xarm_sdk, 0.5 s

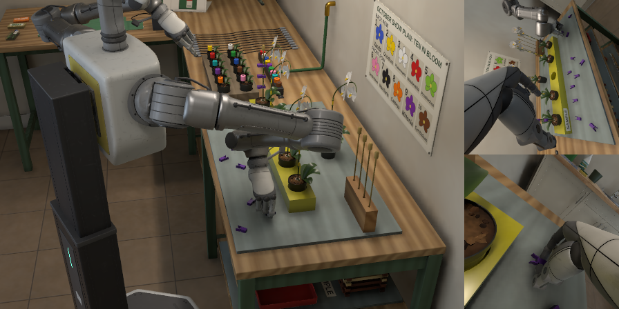R 389 -222 14, 1 -1 -100, -40 -91 0, 2, tips 18 40 121, 19 66 122, 7 49 68, -11 47 60. L 463 382 331, 50 5 -86, -9 100 0, 55, tips 11 -2 134, 16 -100 135, 7 -47 80, -11 -44 71. Base. Camera -464 -1378 1163, 45 71 -54, 84 -54 -2
right.set_servo_cartesian([389.4, -222.2, 14.0, 179.8, -0.6, -23.9])
right.set_gripper_position(13)
right.move_thumb(18.0, 39.9, 121.5)
right.move_index(18.6, 66.3, 122.2)
right.move_middle(7.0, 49.0, 67.9)
right.move_ring(-11.0, 47.0, 60.2)
left.set_servo_cartesian([463.2, 381.9, 331.5, -180.0, 30.2, -174.6])
left.set_gripper_position(452)
left.move_thumb(10.7, -2.4, 134.1)
left.move_index(15.9, -100.0, 135.4)
left.move_middle(6.7, -47.4, 80.2)
left.move_ring(-10.8, -43.8, 71.4)
base.move(0.0, 0.0, 0.0)

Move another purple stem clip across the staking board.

right.set_servo_cartesian([388.8, -222.1, 12.8, 180.0, -0.5, -24.1])
right.set_gripper_position(168)
right.move_thumb(15.4, 25.3, 122.0)
right.move_index(16.7, 79.0, 124.0)
right.move_middle(7.0, 46.7, 77.7)
right.move_ring(-10.9, 43.6, 68.9)
left.set_servo_cartesian([463.3, 381.7, 331.6, -180.0, 30.1, -174.7])
left.set_gripper_position(453)
left.move_thumb(10.8, -3.0, 134.1)
left.move_middle(6.7, -47.4, 80.3)
left.move_ring(-10.8, -43.7, 71.5)
base.move(-0.1, -0.2, 0.0)
